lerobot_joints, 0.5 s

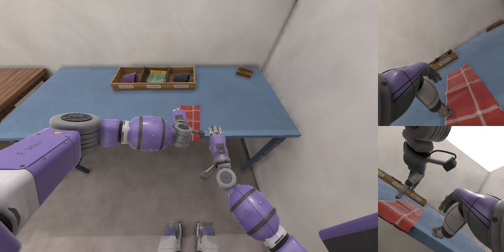R joints 4 19 -30 101 -92 -29 105, 448 -107 67, 76 5 -64, 64 4 77, 49, tips 15 15 124, 21 79 125, 4 79 125, -13 80 122. L joints 76 21 -104 91 -3 -78 109, 537 38 67, 38 5 -92, -91 -15 -38, 78, tips 15 -1 125, 21 -94 126, 4 -95 126, -12 -95 122. Torso joints 496. Base. Head 0 54. Camera 122 0 599, 59 0 -81, 0 -100 0
{"right_j1.pos": 3.9, "right_j2.pos": 19.2, "right_j3.pos": -30.0, "right_j4.pos": 101.3, "right_j5.pos": -91.9, "right_j6.pos": -29.2, "right_j7.pos": 104.6, "right_grip.pos": 51, "right_thumb_x.pos": 15.1, "right_thumb_y.pos": 14.7, "right_thumb_z.pos": 124.2, "right_index_x.pos": 20.7, "right_index_y.pos": 78.6, "right_index_z.pos": 125.4, "right_middle_x.pos": 3.9, "right_middle_y.pos": 79.1, "right_middle_z.pos": 125.3, "right_ring_x.pos": -12.9, "right_ring_y.pos": 79.5, "right_ring_z.pos": 122.0, "left_j1.pos": 76.5, "left_j2.pos": 21.4, "left_j3.pos": -103.7, "left_j4.pos": 91.4, "left_j5.pos": -3.0, "left_j6.pos": -77.9, "left_j7.pos": 109.2, "left_grip.pos": 81, "left_thumb_x.pos": 15.2, "left_thumb_y.pos": -1.5, "left_thumb_z.pos": 125.1, "left_index_x.pos": 20.7, "left_index_y.pos": -93.7, "left_index_z.pos": 125.9, "left_middle_x.pos": 4.1, "left_middle_y.pos": -94.7, "left_middle_z.pos": 125.6, "left_ring_x.pos": -12.1, "left_ring_y.pos": -94.6, "left_ring_z.pos": 122.0, "t1.pos": 495.8, "forward.pos": 0.0, "left.pos": 0.0, "turn_left.pos": 0.0, "pan.pos": 0.0, "tilt.pos": 54.0}

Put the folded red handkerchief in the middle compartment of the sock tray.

{"right_j1.pos": 8.4, "right_j2.pos": 20.9, "right_j3.pos": -35.4, "right_j4.pos": 95.6, "right_j5.pos": -99.5, "right_j6.pos": -29.5, "right_j7.pos": 117.7, "right_grip.pos": 52, "right_thumb_x.pos": 15.2, "right_thumb_y.pos": 14.6, "right_thumb_z.pos": 124.2, "right_index_x.pos": 20.7, "right_index_y.pos": 79.5, "right_index_z.pos": 125.4, "right_middle_x.pos": 3.9, "right_middle_y.pos": 79.8, "right_middle_z.pos": 125.3, "right_ring_x.pos": -12.9, "right_ring_y.pos": 80.5, "right_ring_z.pos": 122.0, "left_j1.pos": 73.0, "left_j2.pos": 27.9, "left_j3.pos": -112.2, "left_j4.pos": 96.6, "left_j5.pos": -26.9, "left_j6.pos": -74.6, "left_j7.pos": 120.6, "left_grip.pos": 75, "left_thumb_x.pos": 15.2, "left_thumb_y.pos": -4.0, "left_thumb_z.pos": 124.9, "left_index_x.pos": 20.7, "left_index_y.pos": -89.0, "left_index_z.pos": 125.8, "left_middle_x.pos": 4.1, "left_middle_y.pos": -88.3, "left_middle_z.pos": 125.8, "left_ring_x.pos": -12.0, "left_ring_y.pos": -87.8, "left_ring_z.pos": 121.9, "t1.pos": 495.8, "forward.pos": -0.1, "left.pos": 0.0, "turn_left.pos": 0.0, "pan.pos": -0.1, "tilt.pos": 54.0}
